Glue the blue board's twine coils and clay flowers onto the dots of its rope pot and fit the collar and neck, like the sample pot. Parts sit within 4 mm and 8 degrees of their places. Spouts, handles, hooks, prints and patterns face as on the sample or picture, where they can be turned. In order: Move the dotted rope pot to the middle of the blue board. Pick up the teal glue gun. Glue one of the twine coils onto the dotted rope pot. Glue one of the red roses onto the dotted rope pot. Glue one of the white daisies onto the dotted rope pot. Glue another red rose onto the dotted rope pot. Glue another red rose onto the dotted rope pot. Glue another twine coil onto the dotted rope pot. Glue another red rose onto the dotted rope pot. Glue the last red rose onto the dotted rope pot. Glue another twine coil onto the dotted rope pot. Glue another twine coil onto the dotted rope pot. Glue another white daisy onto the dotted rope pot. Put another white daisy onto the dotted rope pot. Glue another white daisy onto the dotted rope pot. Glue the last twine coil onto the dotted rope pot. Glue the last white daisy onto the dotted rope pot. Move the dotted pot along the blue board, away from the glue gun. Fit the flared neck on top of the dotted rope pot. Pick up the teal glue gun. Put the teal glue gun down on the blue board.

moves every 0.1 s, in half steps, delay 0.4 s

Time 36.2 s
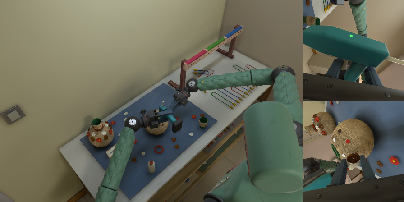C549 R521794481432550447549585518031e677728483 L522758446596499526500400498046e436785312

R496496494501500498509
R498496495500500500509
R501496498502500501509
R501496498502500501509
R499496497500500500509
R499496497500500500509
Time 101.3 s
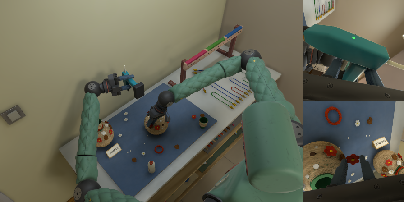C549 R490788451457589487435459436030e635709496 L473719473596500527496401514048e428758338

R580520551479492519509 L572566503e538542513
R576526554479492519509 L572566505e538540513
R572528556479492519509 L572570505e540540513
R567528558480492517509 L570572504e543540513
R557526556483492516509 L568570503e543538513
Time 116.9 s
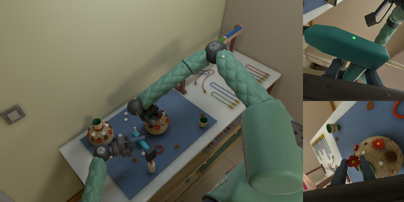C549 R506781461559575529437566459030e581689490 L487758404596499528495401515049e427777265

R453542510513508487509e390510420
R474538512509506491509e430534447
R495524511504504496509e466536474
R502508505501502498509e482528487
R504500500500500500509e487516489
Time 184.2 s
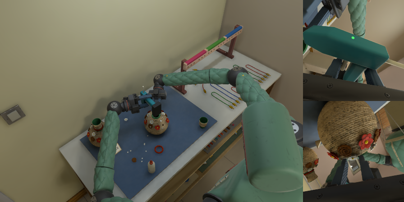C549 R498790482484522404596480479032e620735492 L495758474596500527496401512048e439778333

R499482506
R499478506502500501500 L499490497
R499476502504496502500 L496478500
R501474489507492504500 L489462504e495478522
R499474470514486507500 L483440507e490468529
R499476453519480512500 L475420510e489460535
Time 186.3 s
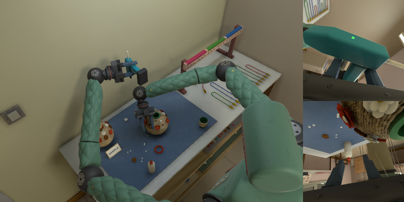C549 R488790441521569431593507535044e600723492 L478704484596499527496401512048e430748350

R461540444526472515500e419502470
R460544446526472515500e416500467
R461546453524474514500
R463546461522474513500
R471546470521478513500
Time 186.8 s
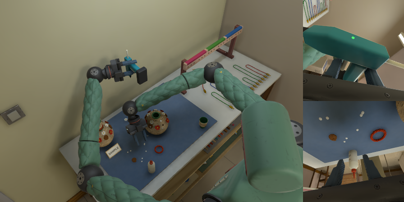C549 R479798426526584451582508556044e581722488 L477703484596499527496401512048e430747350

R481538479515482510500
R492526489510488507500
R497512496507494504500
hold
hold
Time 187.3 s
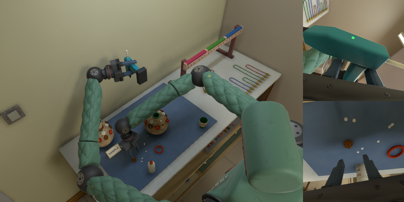C549 R468811414523595478564502577044e564721480 L477703484596499527495401512048e430747350

hold
hold
hold
R503498499 L504496500
hold
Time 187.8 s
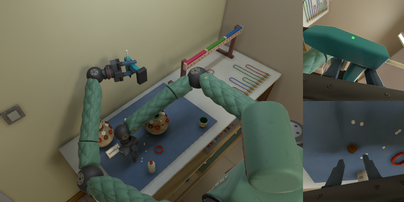C549 R467815413521597485560500580044e561722478 L477703484596499527495401512048e430747350

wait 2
R503492499498498499500
R503486499496494496500
R502478501494488490500
R502472501494484486500
R502476501490482484500
R503486499489480481500
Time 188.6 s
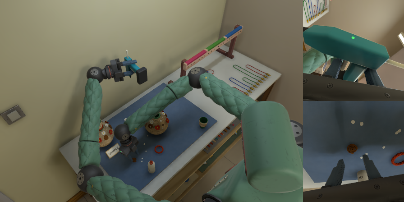C549 R467815413521596484560500580044e561722478 L477703484596499527495401512048e430747350

R504506500491480482500
R503518499492482485500
R503520499493486487500
R503514499496490491500
R504506497498494495500
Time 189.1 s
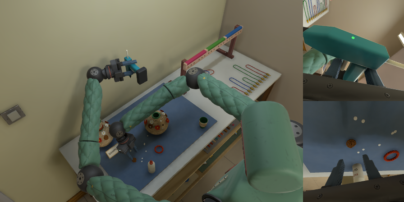C549 R467811413533592481550500587044e556721476 L477703484596499527495401512048e430747350

hold
hold
L504496500
R502502501 L504496500
R502528501
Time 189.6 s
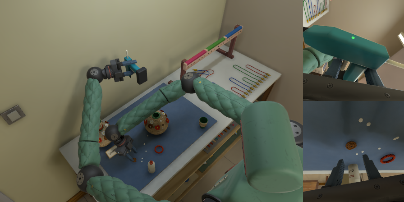C549 R467815413546587481538500593044e551725472 L477703484596499527495401512048e430747350

R503552499500500500497
R503552499e487534482
R502532501
R502512501501498503497
hold
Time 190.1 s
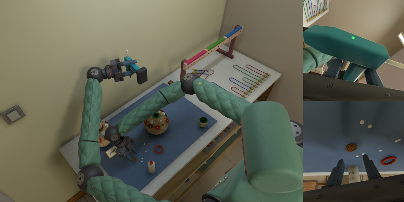C549 R467819413547586481538500593044e551726471 L477703484596499527495401512048e430747350

R504496497500500500500
R503496499500502500497
hold
R503498499500500500497
hold
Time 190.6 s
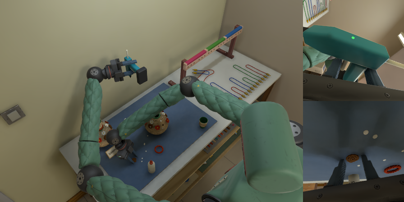C549 R467825413546587482537500593038e550729470 L477703484596499527495401512048e430748351

R501496498500500500497
hold
R503494499
R505482503502498501500
R508466506504496502500
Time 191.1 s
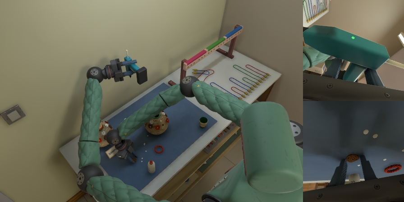C549 R467825413547586481537500593032e550730470 L477703484596499527495401512048e430748351

R517444515510490503496
R529428526517484502509
R540416540523478503500
R552416548525476504500
R561416553527474505509e527416527
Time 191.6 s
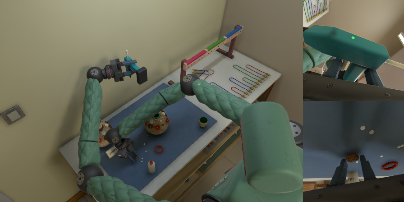C549 R467822414546587483536499593031e550727471 L477703484596499527495401512048e430748351

R566422556528474503509e530418524 L505498498
R571426556530474504509e537418525 L520504488
R575432556528476503509 L534514477
R580440554528476503509 L547534465e504538479
R584442556528476503509 L551548461e504540470
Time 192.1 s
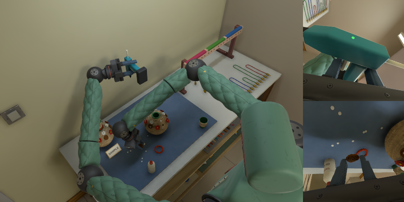C549 R478803424544589508519482596031e556708478 L477703484596499527495401512048e430748351

R592454553528474503509 L556568456
R592462548527476505509 L557570457
R595472548527476505509 L556572459
R597482547526476502509 L555572458
R600492541526476502509 L555574458e515548465
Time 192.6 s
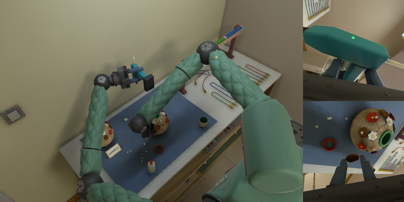C549 R500785440534584543497456590031e570686485 L487712477596499528496401512048e429754344

R600500537525476504509 L555574458
R600510532527476505509 L552576459
R599520530527478505509 L553578457
R597528524528478503509 L553578457
R593534520526478502509 L552576459e522544466
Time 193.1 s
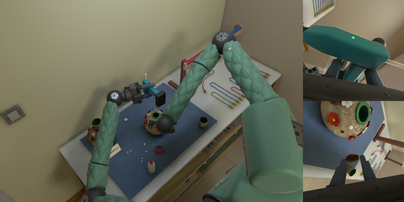C549 R522780451520574565482438576031e589675490 L500729468596499528495401512048e432769333

R584538515523478503509e537540512 L548576462498500499500
R575538511521480504509e569574519 L546578463
R558532505517486502509e581586521 L539572468
R542524501513490502509e572572514 L530560477
R521512499506494501509e540540505 L517544484
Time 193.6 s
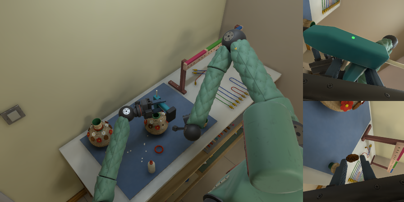C549 R549787460501555584469421553031e601676493 L515752457596499528495401512048e437781322

R505502498504498502509e519516503 L507526490
R497496496502500501509 L499508493
R499498497500500500509 L500504496
R499496497500500500509
R501496498500500500509
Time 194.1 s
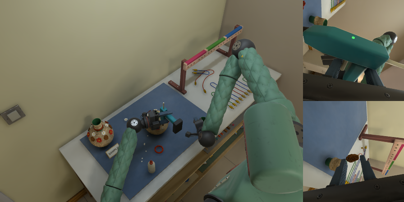C549 R561794461491546588466415541031e617692497 L523768451596499528495401513048e442790315

R501498498500500500509
R499496497500500500509 L499496497500500500495
R499496497500500500509
R499496497500500500509
R499498497500500500509
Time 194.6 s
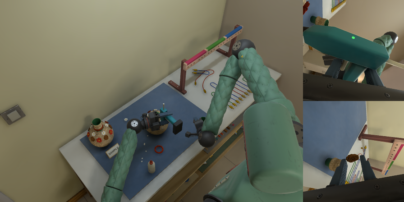C549 R561794461491546589466415540031e618693497 L523769451596499528495401513048e442791314

R500498496500500500509
R500498496501500498509
R501496498501500498509
R501496498500500500509
R501496498500500500509 L500496496500500500503
R500498496502500501509
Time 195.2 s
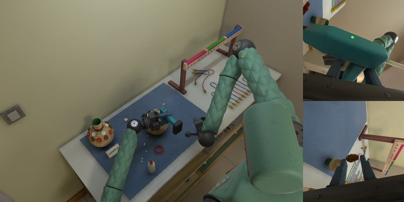C549 R561794461491546588466415541031e618693497 L523769451596499528495401513045e442791314

R500498496502500501509
R499498497500500500509 L501496498500500500497
R499496497500500500509
R499496497500500500509
R502496496500500500509
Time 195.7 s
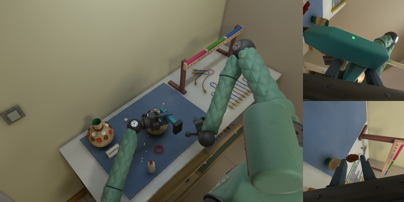C549 R561794461491546589466415540031e618692497 L523769451596499528496401513049e442791314

R501496498500500500509
R499498497500500500509
R499498497500500500509
R500498496500500500509
R502496496500500500509
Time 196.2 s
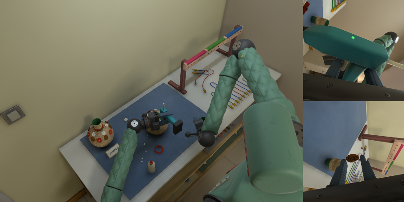C549 R561794461491546588466415540031e618692497 L523769451596499528496401513047e442790314

R500496496500500500509
R499496497500500500509
R499498497502500501509
R501498498502500501509 L499496497500500500496
R501498498500500500509
R499496497500500500509
R500496496501500498509
R500496496501500498509 L500496496500500500503
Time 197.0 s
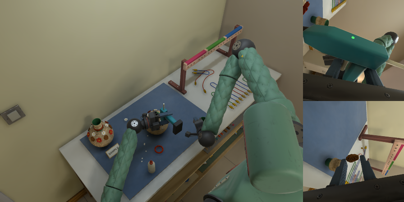C549 R561794461491546588466415540031e618692497 L523769451596499528496401513047e442790314

R499498497500500500509
R499498497500500500509
R501498498500500500509
R502496496500500500509
R502496496500500500509
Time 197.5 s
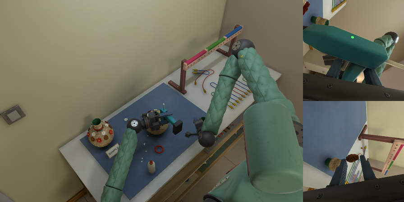C549 R561794461491546589466415540031e617692497 L523769451596500528496401513049e442790314

R499496497500500500509
R499498497500500500509
R499498497500500500509
R500498496502500501509
R499496497502500501509
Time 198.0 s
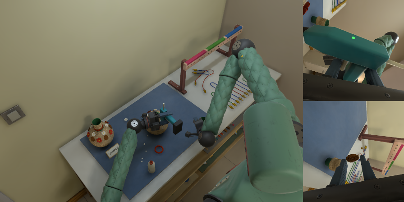C549 R561794461491546588466415541031e617692497 L523769451596500528496401513049e442790314

R501496498500500500509
R501496498500500500509
R502498496500500500509
R500498496500500500509
R499496497500500500509
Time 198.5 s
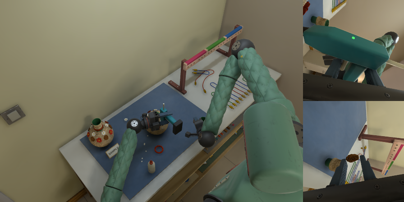C549 R560794461491545589466415540031e617693497 L523769451596500528496401513049e442790314

R499496497500500500509 L497496496
R499496497500500500509
R500498496500500500509
R502498496501500498509
R501498498501500498509
R499496497502500501509
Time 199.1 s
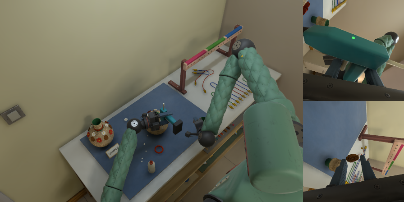C549 R561794461491546588466415541031e618692497 L523769451596500528496401513049e442790314

R499496497502500501509
R500496496500500500509
R499498497500500500509
R501498498500500500509
R494498495500500500509 L499490497
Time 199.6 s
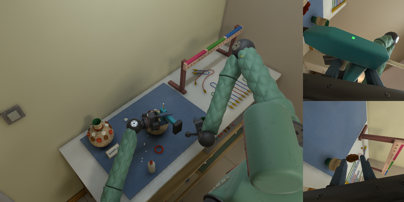C549 R561794461491546589466415540031e617692497 L523769451596500528496401513049e442790314

R480496490500500500509e483508498 L496476500
R462494483500500500509e463510497 L487462507
R446494478500500500509e446512495 L475450519
R429492471500500500509e428514491 L460450531
R418492468500500500509e421520487 L443456543
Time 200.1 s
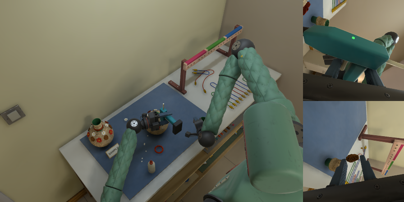C549 R560794461491546589466415540031e617692497 L523769451596500528496401513049e442790314

R412492465500500500509 L435470550
R412492467500500500509e397492477 L430480554
R413494468500500500509e391480472 L436492553
R411492469500498500509e383466461 L439498550
R412496474500498500509e393466460 L447502543
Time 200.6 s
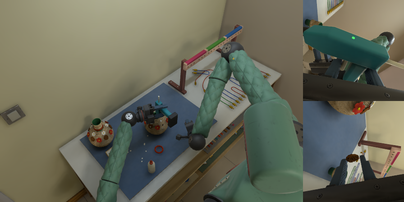C549 R545793456491546589466415541031e602696495 L515759458596500528496401513049e439785321

R417496483500500500509e418474468 L460498531
R434504494499500502509 L476498517
R455506509499500502509 L492496507
R478508513500500500509
R494502508500500500509 L504496500
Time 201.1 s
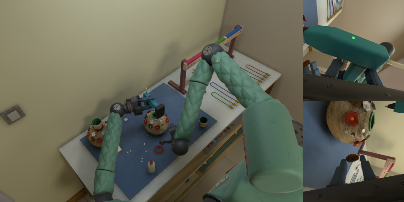C549 R522792449491545589466415540031e575691487 L498758471596499527496401513049e439778331

R500498500500498500509
R501498498500498500509
R501498498500500500509
R501498498502502501509
R501496498502500501509
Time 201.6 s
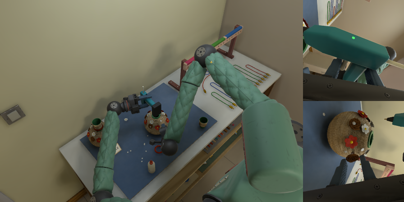C549 R512794450492546588466415541031e568690484 L495758474596500528496401513049e439777333

R501498498500500500509
R502498496500500500509
R502498496500500500509
R501496498500500500509
R503498504500500500509
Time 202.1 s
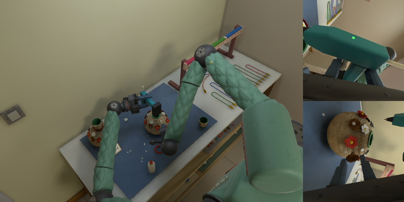C549 R512794450491545589466415540031e567690484 L495758474596500528496401513049e439777333

R512504521500500500509
R516512539500500500509
R512512539500502500509e529506513
R499510524500502500509e514508507
R492508512500500500509
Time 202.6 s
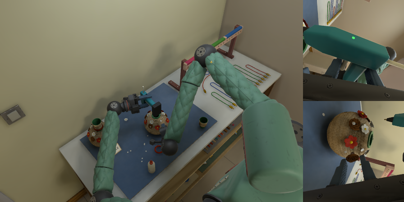C549 R512794450491546589466415540031e568690484 L495758474596500528496401513049e439777334

R489504508500500500509
R494502504500500500509
R498500499500500500510
R498500499500498500505
hold
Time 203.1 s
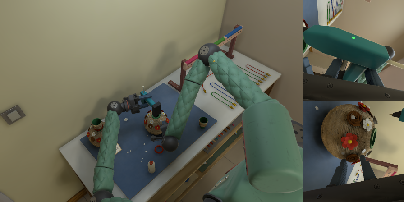C549 R513797458492546589466415541031e572690486 L495758474596500528496401513049e439778334

R501498498 L501496498
hold
R501494498
R501492498
hold
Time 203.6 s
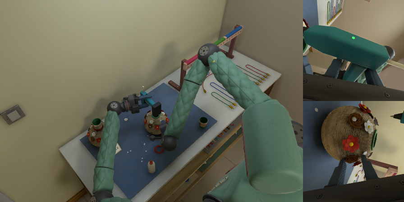C549 R512798459491546589466415540037e572690486 L495758474596500528496401513049e439778334

hold
hold
hold
hold
hold
